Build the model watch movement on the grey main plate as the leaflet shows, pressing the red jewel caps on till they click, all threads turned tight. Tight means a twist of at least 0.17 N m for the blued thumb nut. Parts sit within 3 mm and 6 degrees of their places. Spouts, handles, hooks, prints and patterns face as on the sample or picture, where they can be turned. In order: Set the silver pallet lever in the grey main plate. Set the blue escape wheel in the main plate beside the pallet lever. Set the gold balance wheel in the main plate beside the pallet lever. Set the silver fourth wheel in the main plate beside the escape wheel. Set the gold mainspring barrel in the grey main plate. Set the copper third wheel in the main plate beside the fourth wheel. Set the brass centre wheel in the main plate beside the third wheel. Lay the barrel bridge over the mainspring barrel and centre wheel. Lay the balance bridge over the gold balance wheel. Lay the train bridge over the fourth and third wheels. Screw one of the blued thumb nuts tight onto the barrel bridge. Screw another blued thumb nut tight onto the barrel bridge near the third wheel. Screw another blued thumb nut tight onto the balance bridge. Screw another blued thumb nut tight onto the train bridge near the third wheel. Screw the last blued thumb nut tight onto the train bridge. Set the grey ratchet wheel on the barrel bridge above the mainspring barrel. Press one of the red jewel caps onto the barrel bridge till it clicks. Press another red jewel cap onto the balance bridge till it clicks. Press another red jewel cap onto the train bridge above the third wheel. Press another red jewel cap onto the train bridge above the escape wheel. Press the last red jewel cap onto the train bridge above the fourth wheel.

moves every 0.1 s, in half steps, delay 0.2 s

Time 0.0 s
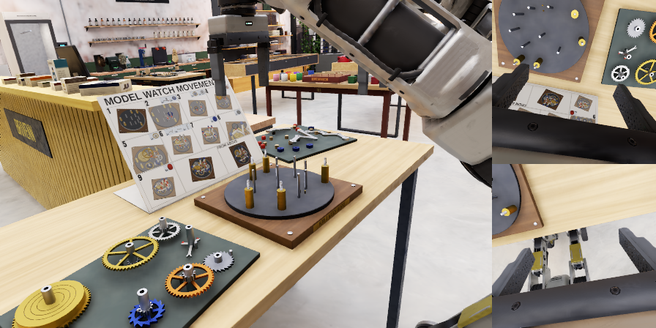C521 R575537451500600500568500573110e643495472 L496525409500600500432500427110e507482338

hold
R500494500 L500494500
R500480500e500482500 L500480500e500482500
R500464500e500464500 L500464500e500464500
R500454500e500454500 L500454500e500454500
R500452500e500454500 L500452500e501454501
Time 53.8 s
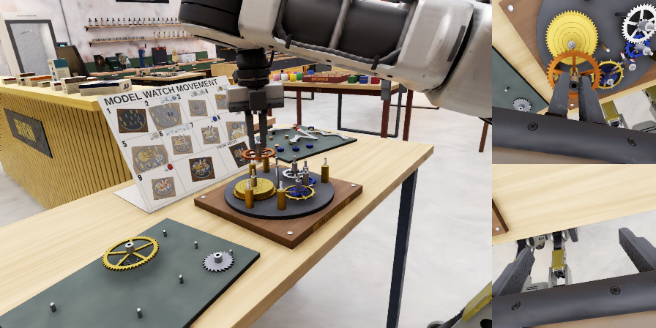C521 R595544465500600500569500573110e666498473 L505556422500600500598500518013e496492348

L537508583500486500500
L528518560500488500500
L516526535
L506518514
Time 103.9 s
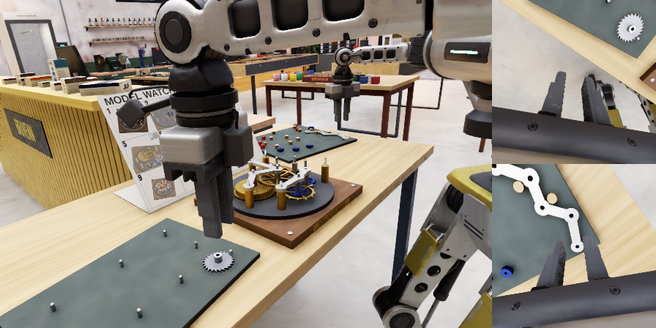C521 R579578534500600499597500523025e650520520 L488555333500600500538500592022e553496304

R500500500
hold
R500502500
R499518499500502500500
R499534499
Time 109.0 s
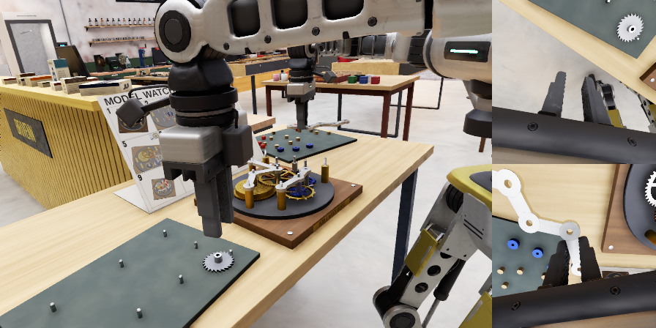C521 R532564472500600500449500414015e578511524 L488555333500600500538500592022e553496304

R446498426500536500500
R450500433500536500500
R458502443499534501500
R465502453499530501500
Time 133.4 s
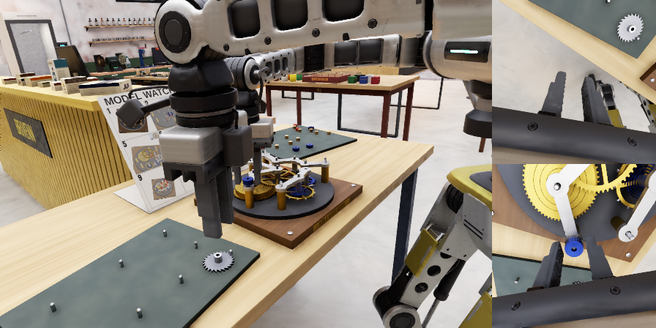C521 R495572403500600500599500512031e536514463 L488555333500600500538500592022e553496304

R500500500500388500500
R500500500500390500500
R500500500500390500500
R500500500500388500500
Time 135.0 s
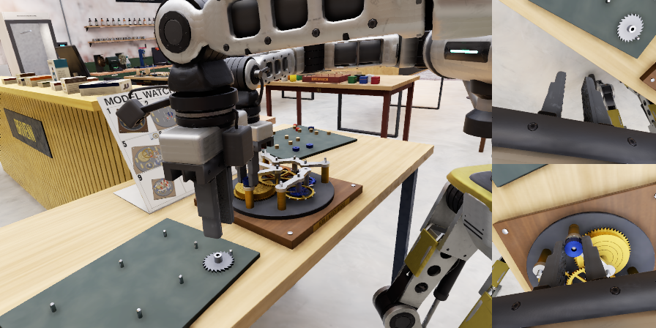C521 R495572403500600500427500569021e536515463 L488555333500600500538500592022e553496304

R500500500500508500500
R500500500500546500500
R500500500500588500500
R500500500500608500500
R500500500500610500500
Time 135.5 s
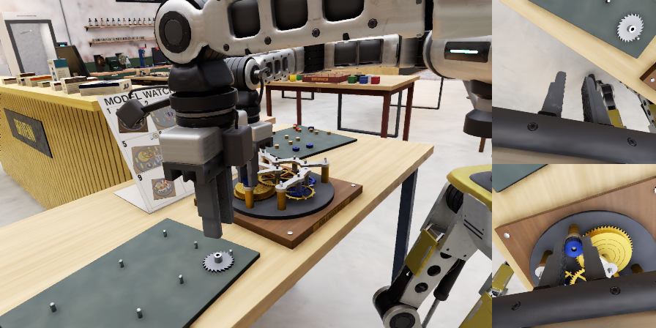C521 R495572403500600500445500584021e536515463 L488555333500600500538500592022e553496304

R500500500500610500500
R500500500500612500500
R500500500500612500500
R500500500500612500500
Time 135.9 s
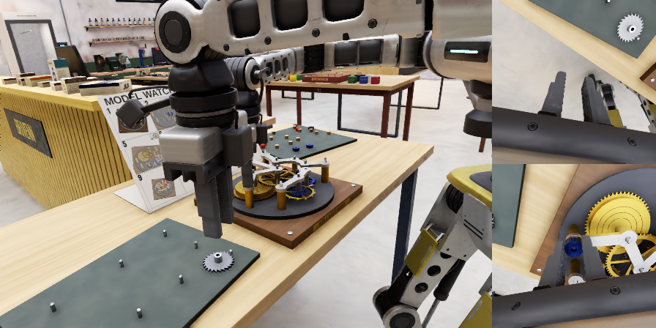C521 R495572404500600500534500594021e536515463 L488555333500600500538500592022e553496304

R500500500500612500500
R500500500500612500500
R500500500500612500500e499494501
R500500500500610500500
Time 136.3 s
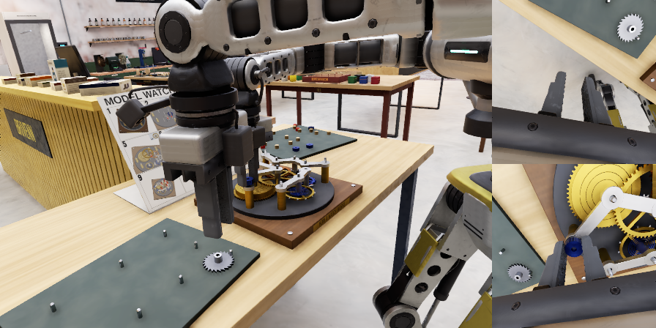C521 R495572404500600500588500547021e536515463 L488555333500600500538500592022e553496304

R500500500500610500500
R500500500500612500500
R500500500500612500500
R500500500500612500500
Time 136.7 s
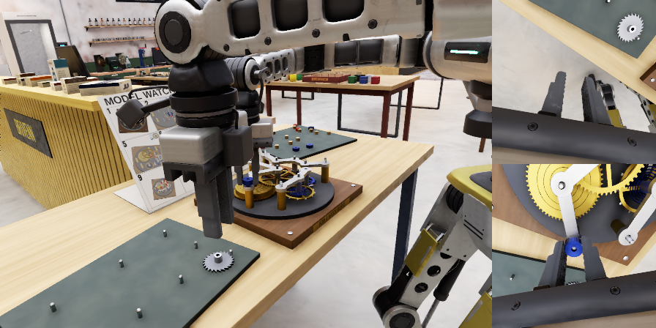C521 R495572404500600500590500457021e536514463 L488555333500600500538500592022e553496304

R500500500500612500500
R500500500500612500500
R500500500500610500500
R500500500500610500500
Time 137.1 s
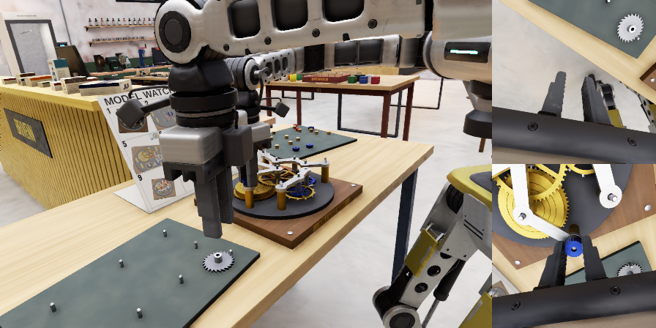C521 R495572404500600500539500408021e536514463 L488555333500600500538500592022e553496304

R500500500500612500500
R500500500500612500500
R500500500500612500500
R500500500500612500500e500492500 Le500500500
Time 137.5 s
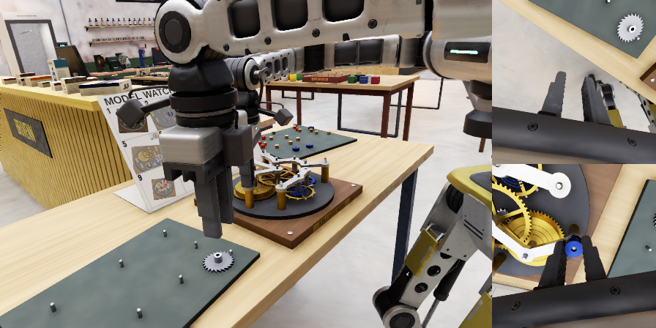C521 R495572403500600500459500409021e536514463 L488555333500600500538500592022e553496304

R500500500500612500500
R500500500500610500500
R500500500500610500500
R500500500500604500500
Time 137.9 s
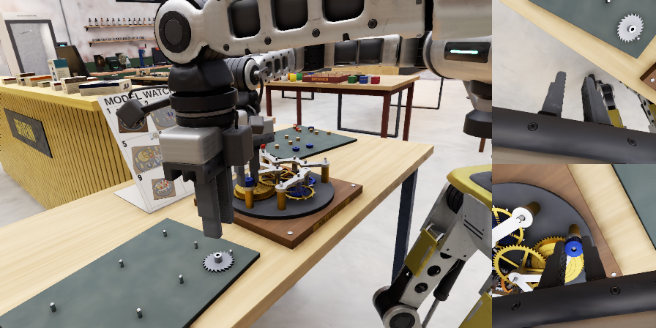C521 R495572403500600500405500469021e536513463 L488555333500600500538500592022e553496304

R500500500500566500500
R500500500500524500500
hold
hold
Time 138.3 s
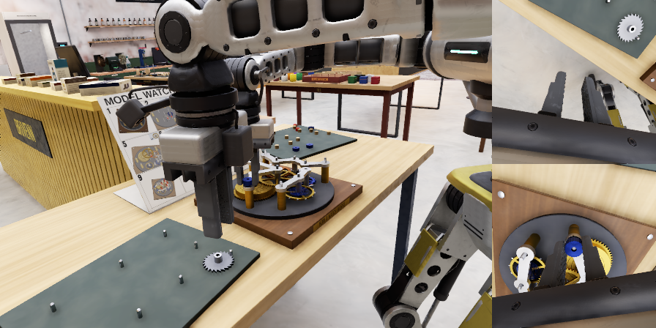C521 R495572403500600500404500528021e536513463 L488555333500600500538500592022e553496304

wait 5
R501500499500500500510
R501500499500500500509
hold
hold
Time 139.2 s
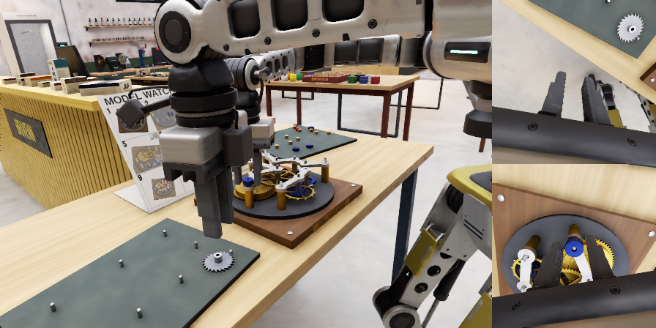C521 R495572403500600500404500529030e536513463 L488555333500600500538500592022e553496304

R500500500500476500500
R500500500500432500500
R500502500500400500500
R499500501500390500500
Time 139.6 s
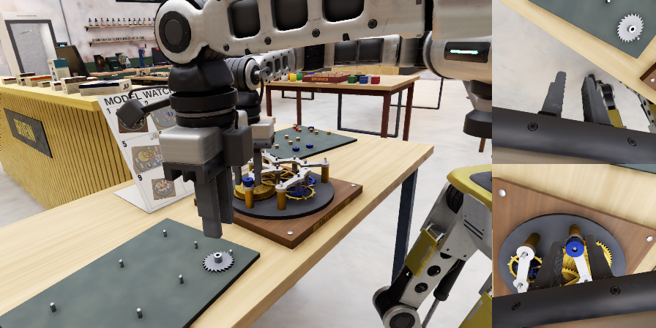C521 R495572403500600500400500496030e536513463 L488555333500600500538500592022e553496304

R500500500500388500500
R500500500500388500500
R500500500500390500500
R500500500500390500500
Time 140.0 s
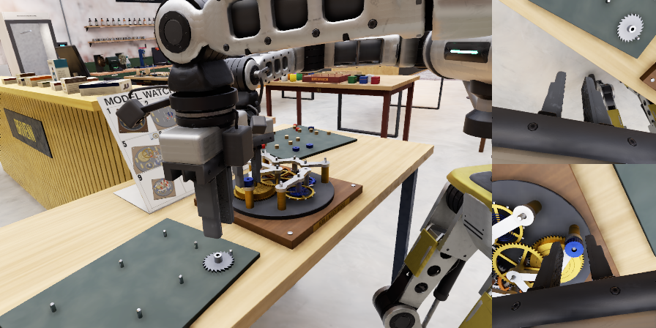C521 R495572403500600500428500430030e536513463 L488555333500600500538500592022e553496304

R500500500500388500500
R500500500500388500500
R500500500500388500500
R500502500499388501500
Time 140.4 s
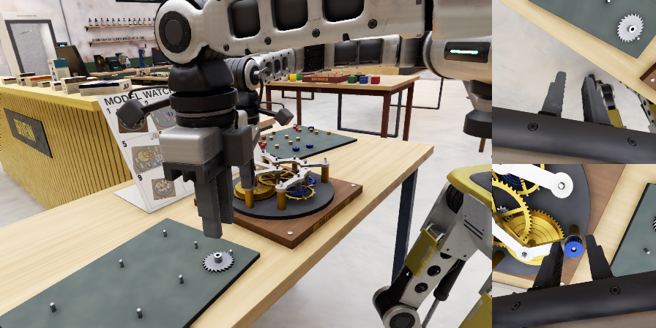C521 R495572403500600500503500400030e536514463 L488555333500600500538500592022e553496304

R500500500500390500500
R500500500500390500500
R500500500500388500500
R500500500500388500500
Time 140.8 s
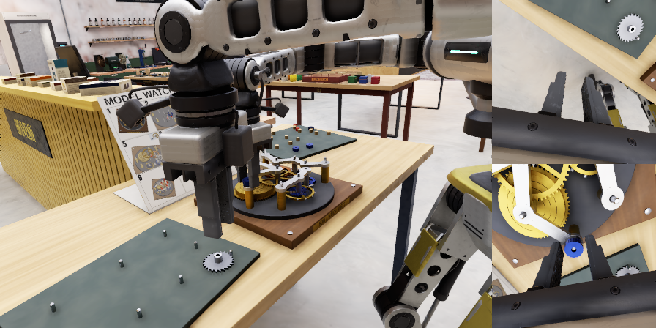C521 R495572403500600500575500434030e536514463 L488555333500600500538500592022e553496304

R500500500500390500500
R500500500500390500500
R500500500500388500500
R500500500500388500500
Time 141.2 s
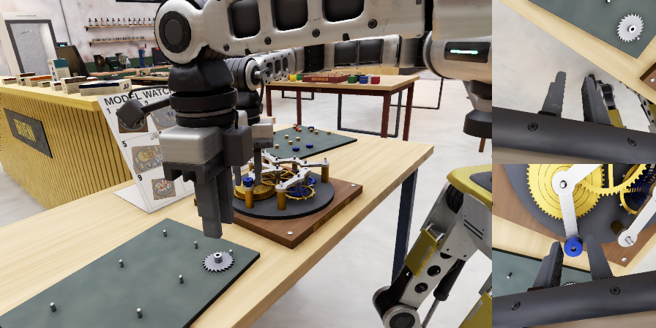C521 R495572403500600500599500511030e536514463 L488555333500600500538500592022e553496304

R500500500500388500500
R500500500500390500500
R500500500500390500500
R500500500500388500500
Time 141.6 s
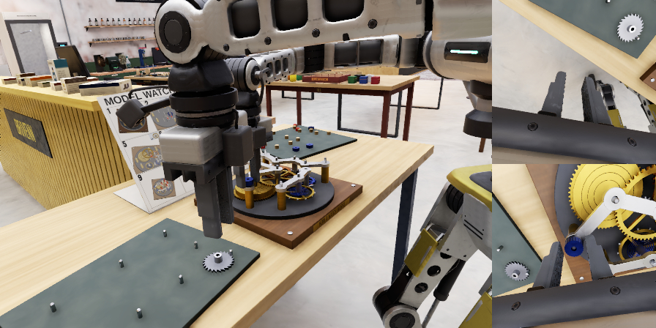C521 R495572403500600500550500587030e536514463 L488555333500600500538500592022e553496304

R500500500500388500500
R500500500500390500500
R500500500500390500500
R500500500500388500500
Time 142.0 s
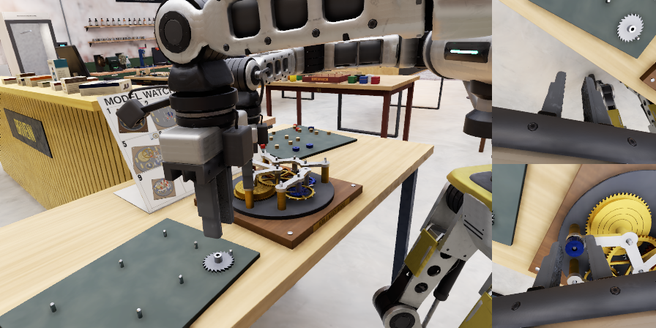C521 R495572403500600500480500598030e536515463 L488555333500600500538500592022e553496304

R500500500500412500500
R500500500501458501500
hold
R500500500500500500500
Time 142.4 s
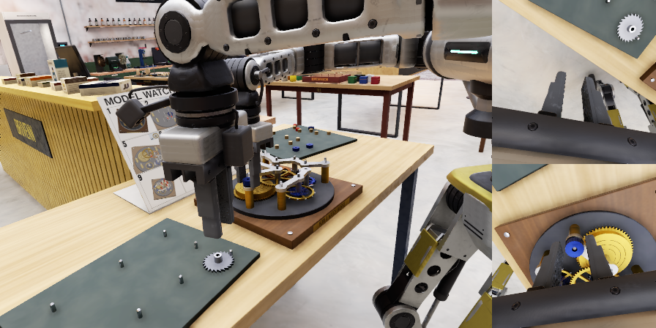C521 R495572403500600500428500569030e536515463 L488555333500600500538500592022e553496304

R500500500500500500470
hold
hold
hold
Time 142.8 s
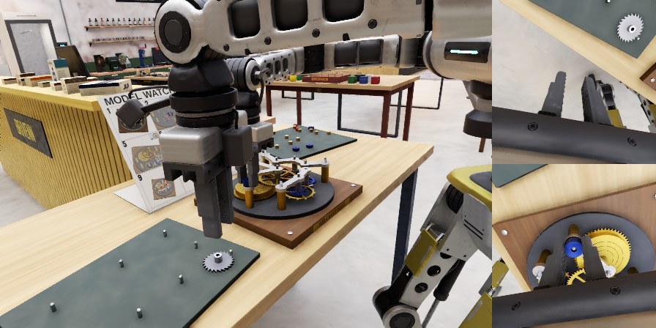C521 R495572403499600500428500569021e536515463 L488555333500600500538500592022e553496304

R501500499499524499500
R501500499499568499500
R501500499500600500500
R503500500501610499500
R503500500500612500500
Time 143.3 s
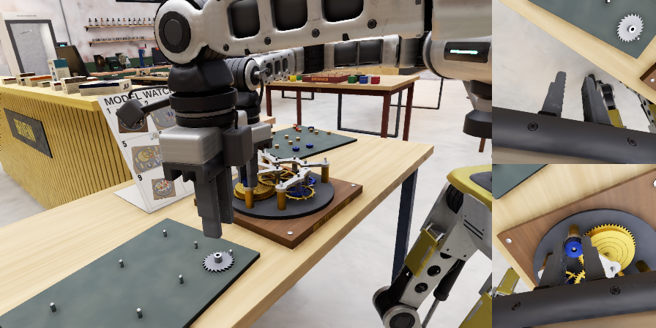C521 R495572403500600500454500589021e536515463 L488555333500600500538500592022e553496304

R501500499500612500500
R501500499500612500500
R501500499499610499500
R501500499499610499500
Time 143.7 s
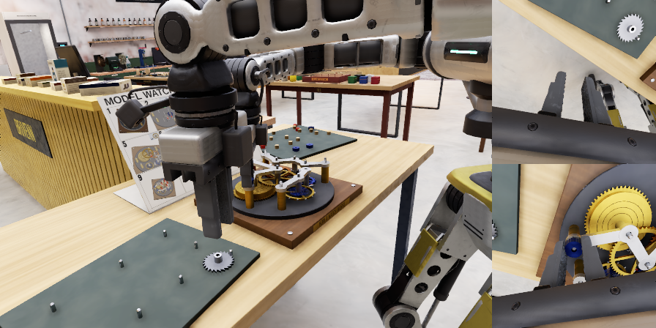C521 R495572404500600500535500594021e536515463 L488555333500600500538500592022e553496304

R501500499500612500500e499494499
R501500499500612500500
R501500499500612500500
R501500499500612500500
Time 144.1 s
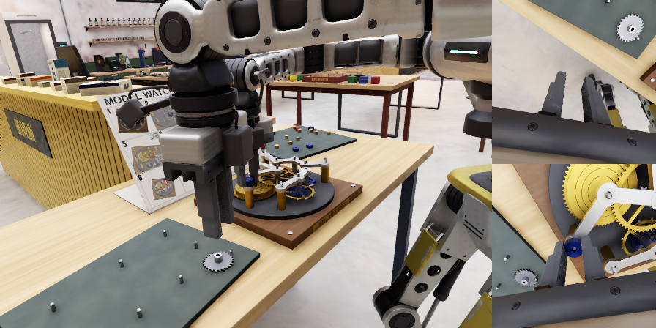C521 R495572404500600500596500528021e536514463 L488555333500600500538500592022e553496304

R501500499500610500500
R501500499500610500500
R501500499500612500500
R501500499500612500500
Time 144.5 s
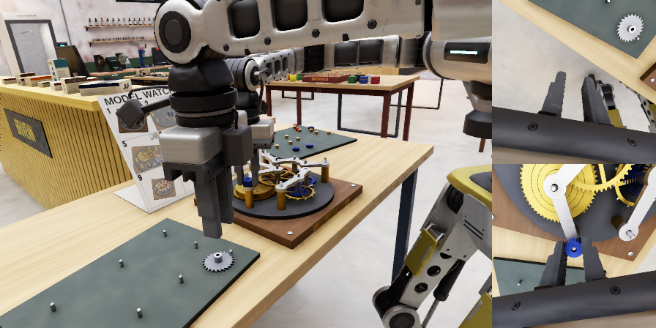C521 R495572404500600500590500457021e536514463 L488555333500600500538500592022e553496304

R501500499500612500500
R501500499500610500500
R501500499500610500500
R500500500500612500500
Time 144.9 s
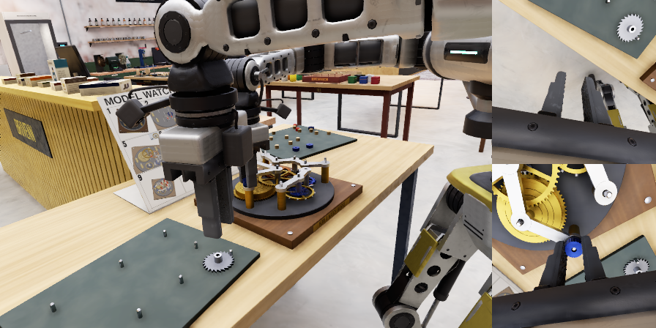C521 R495572404500600500529500404021e536514463 L488555333500600500538500592022e553496304

R500500500500612500500
R500500500500612500500
R500500500500612500500
R500500500500612500500
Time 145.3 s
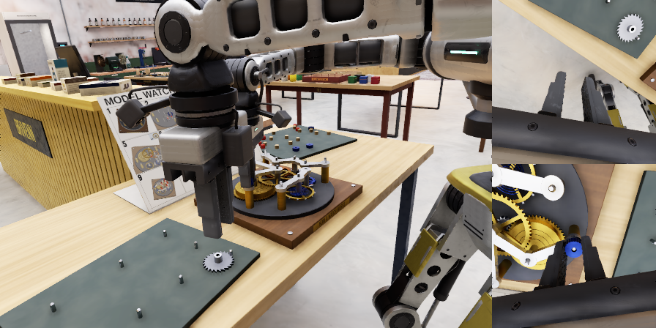C521 R495572403500600500449500414021e536514463 L488555333500600500538500592022e553496304

R500500500500610500500e500490500 Le500500500
R500500500500610500500
R500500500500612500500
R500500500500588500500
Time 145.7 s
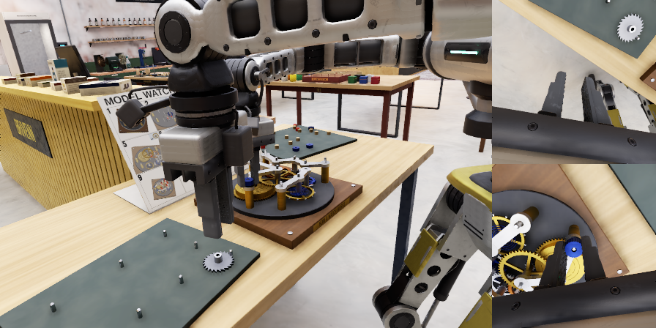C521 R495572403500600500401500489021e536513463 L488555333500600500538500592022e553496304

R500500500500542500500
hold
hold
R500500500500500500510
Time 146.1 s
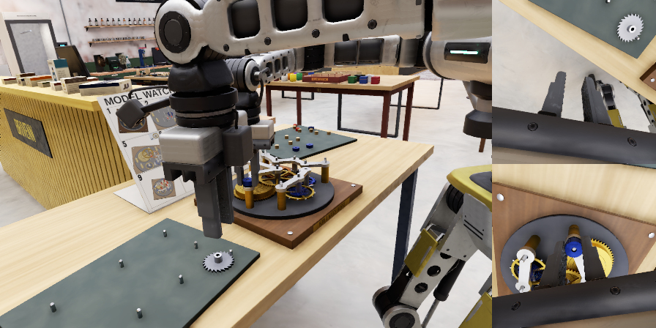C521 R495572403500600500404500528021e536513463 L488555333500600500538500592022e553496304

hold
hold
hold
R500500500500492500500
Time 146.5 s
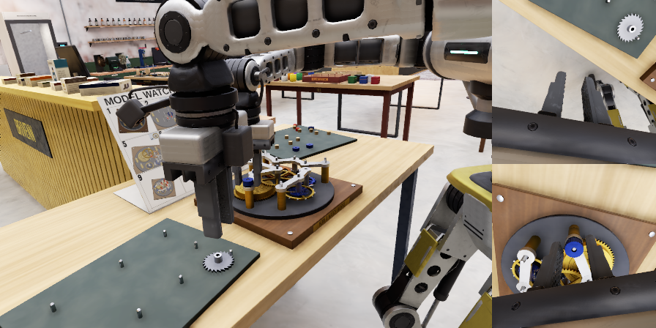C521 R495572403500600500404500529031e536513463 L488555333500600500538500592022e553496304

R500500500500454500500
R500500500500414500500
R500500500500394500500
R500500500500390500500
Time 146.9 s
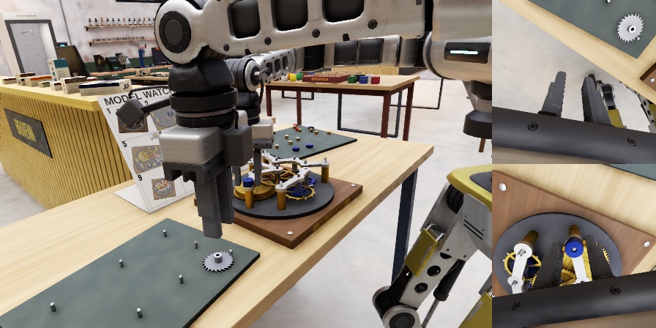C521 R495572403500600500400500496031e536513463 L488555333500600500538500592022e553496304

R500500500500388500500
R500500500500388500500
R500500500500388500500
R500500500500388500500
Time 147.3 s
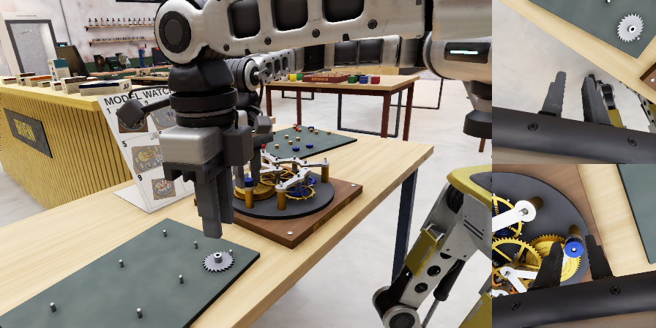C521 R495572403500600500436500424031e536513463 L488555333500600500538500592022e553496304

R500500500500390500500
R500500500500390500500
R500500500499388501500
R500500500499388501500
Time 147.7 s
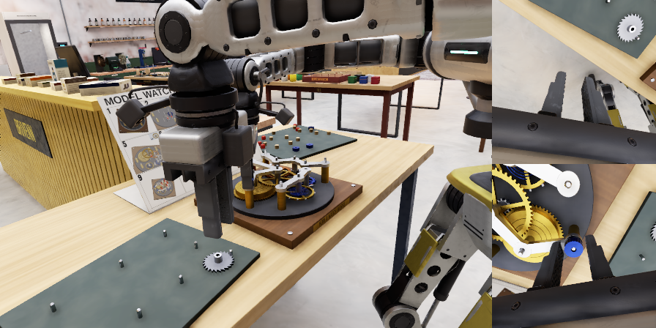C521 R495572403500600500513500401031e536514463 L488555333500600500538500592022e553496304

R500500500500390500500
R500500500500390500500
R501500499500388500500
R500500500500388500500
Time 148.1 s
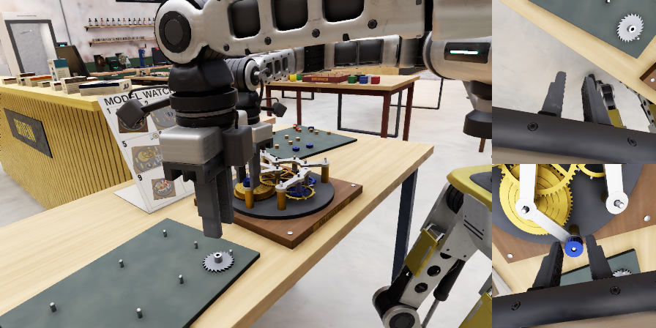C521 R495572403500600500582500442031e536514463 L488555333500600500538500592022e553496304

R500500500500388500500
R500500500500388500500
R500500500500390500500
R500500500500390500500
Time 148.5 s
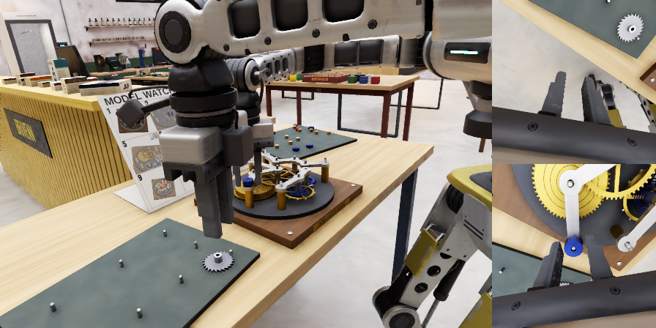C521 R495572403500600500598500522031e536514463 L488555333500600500538500592022e553496304

R500500500500388500500
R500500500500388500500
R500500500500390500500
R500500500500390500500
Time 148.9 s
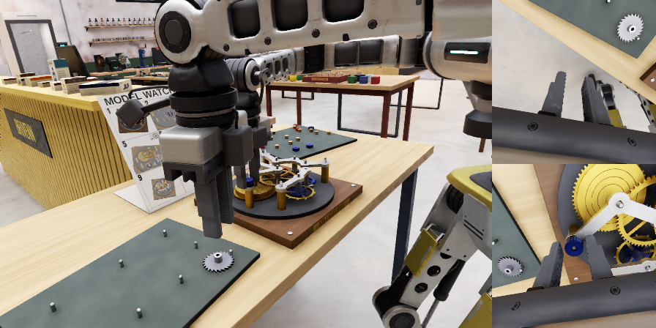C521 R495572403500600500540500591031e536515463 L488555333500600500538500592022e553496304

R500500500500388500500
R499500501500388500500
R499500501500390500500
R500500500500396500500
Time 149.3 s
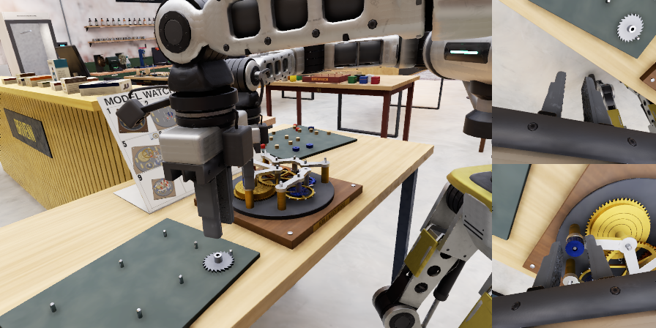C521 R495572403500600500469500595031e536515463 L488555333500600500538500592022e553496304

R500500500500434500500
R500500500500476500500
hold
R500500500500500500470
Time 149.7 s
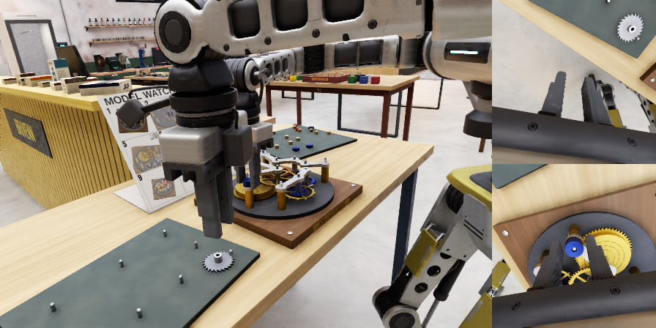C521 R495572403500600500428500569031e536515463 L488555333500600500538500592022e553496304

hold
hold
hold
R501500499500508500500
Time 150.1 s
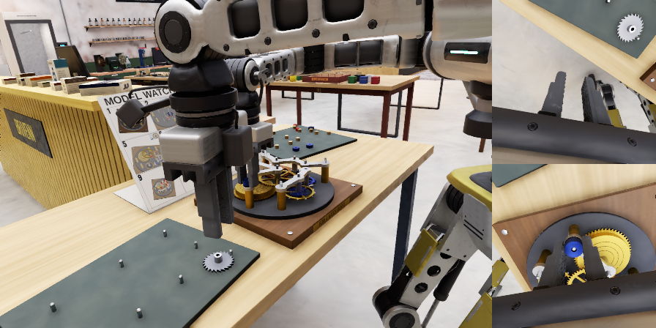C521 R495572403500600500427500569022e536515463 L488555333500600500538500592022e553496304

R501500499500544500500
R501500499500582500500
R501500499500598500500
R501500499500602500500
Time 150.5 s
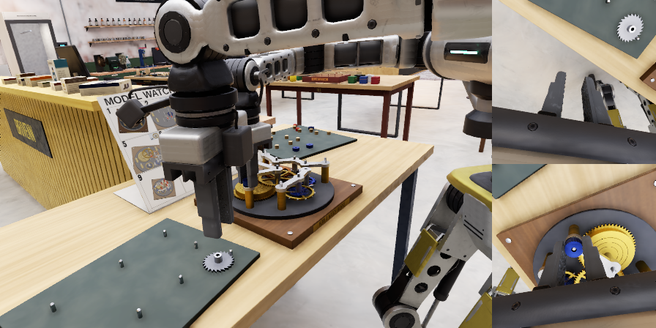C521 R495572403500600500453500588022e536515463 L488555333500600500538500592022e553496304

R501500499500602500500
R501500499500602500500
R501500499500602500500
R501500499500604500500
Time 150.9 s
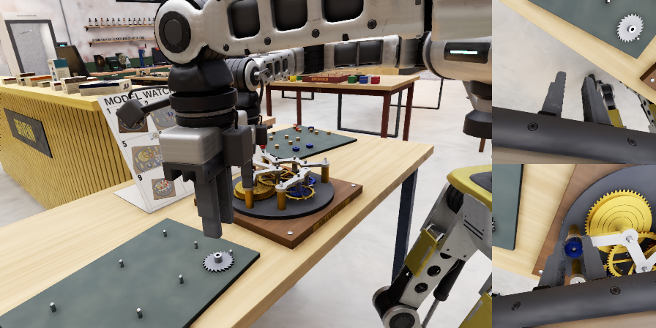C521 R495572404500600500526500597022e536515463 L488555333500600500538500592022e553496304

R501500499500604500500
R501500499500602500500e499492499
R501500499500602500500
R501500499500602500500
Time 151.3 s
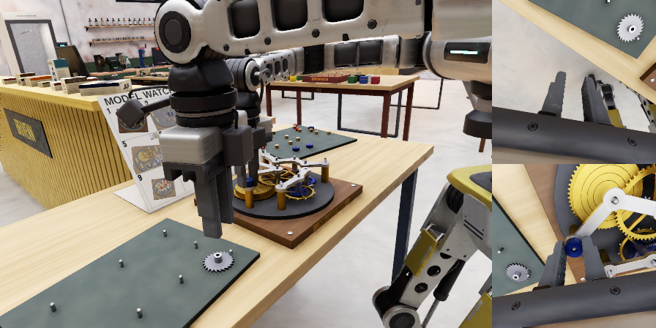C521 R495572404500600500586500551022e536514463 L488555333500600500538500592022e553496304

R501500499500604500500
R501500499500604500500
R501500499500602500500
R501500499500602500500
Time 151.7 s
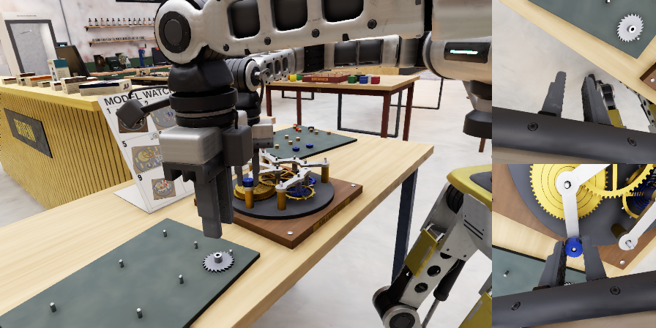C521 R495572404500600500597500477022e536514463 L488555333500600500538500592022e553496304

R501500499500602500500
R501500499500604500500
R501500499500604500500
R501500499500602500500
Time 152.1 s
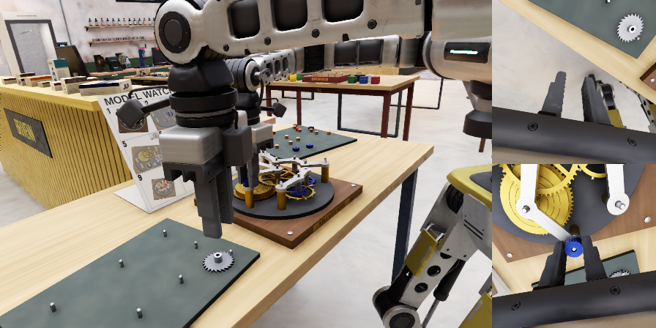C521 R495573404500600500554500416022e536514463 L488555333500600500538500592022e553496304

R501500499500604500500
R500500500500604500500
R500500500500604500500
R499500499500598500500
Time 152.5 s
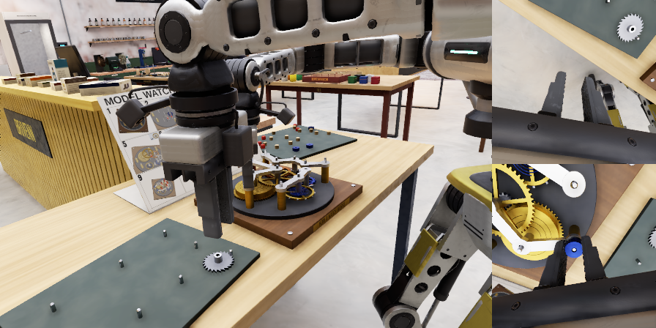C521 R495573403500600500473500404021e536514463 L488555333500600500538500592022e553496304

R497500500500564500500
R500500500
R500500500499506501500
hold
